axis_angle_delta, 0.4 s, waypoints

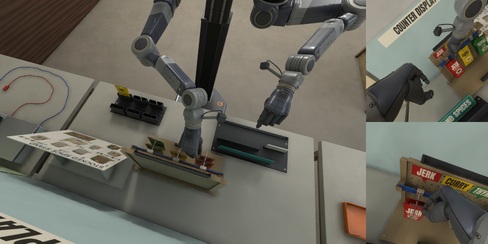R 673 105 202, 7 33 -94, 99 -15 2, 0, tips 15 40 124, 16 53 125, 7 45 63, -10 42 56, -22 42 51. L 515 293 296, 40 -10 -91, -88 23 -42, 9, tips 15 -30 124, 15 -64 126, 6 -44 74, -10 -40 66, -22 -39 60. Base. Camera 870 99 874, -42 -13 -90, -29 96 0

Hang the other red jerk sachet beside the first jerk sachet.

right position: -0.1 0.0 0.0; rotation: -0.43 -0.57 0.70 1.6; thumb: 0.1 0.4 -0.1; index: 0.0 -0.5 -0.1; middle: 0.0 0.0 0.0; ring: 0.0 0.0 0.0; little: 0.1 0.0 0.0
left position: 0.0 0.0 0.0; thumb: 0.0 -0.1 0.0; index: 0.0 0.0 0.0; middle: 0.0 0.0 0.0; ring: 0.0 0.0 0.0; little: 0.0 0.0 0.0
base: 0.0 0.0 0.0
